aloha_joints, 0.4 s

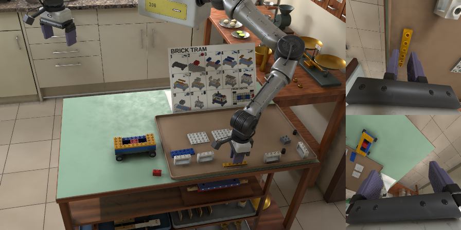R joints 99 28 -88 82 97 -98 54, 593 -139 437, 0 0 -100, 0 -100 0, 94. L joints 43 68 -74 83 75 -60 -34, 437 515 45, 0 0 -100, -79 -62 0, 20. Torso joints 469. Base. Camera 1385 711 958, -71 -36 -61, -47 88 4
[0.744, 1.179, -1.293, 1.456, 1.309, -1.051, -0.601, 0.22, 1.734, 0.491, -1.535, 1.429, 1.697, -1.702, 0.950, 1.00, 0.469, 0.000, 0.000, 0.000]

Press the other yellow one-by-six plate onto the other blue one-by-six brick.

[0.723, 1.148, -1.297, 1.407, 1.301, -1.020, -0.615, 0.22, 1.734, 0.491, -1.535, 1.429, 1.697, -1.702, 0.950, 1.00, 0.469, 0.000, 0.000, 0.000]
